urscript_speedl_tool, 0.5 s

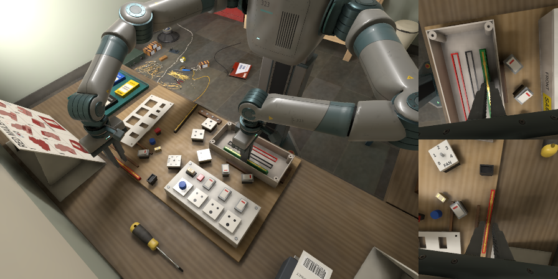R -334 671 435, 0 100 0, -61 0 -79, 20. L 110 688 451, 0 100 1, -61 0 -79, 8. Base. Camera 727, -2 79 62, 100 3 0

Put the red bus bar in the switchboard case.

speedl(in_tool([0.000, -0.003, 0.033, 0.00, 0.00, 0.00]), a=5) # right
rq_move(215) # right
speedl(in_tool([0.001, -0.001, 0.030, 0.00, 0.00, 0.00]), a=5) # left
rq_move(255) # left
set_base([0.000, 0.000, 0.000])
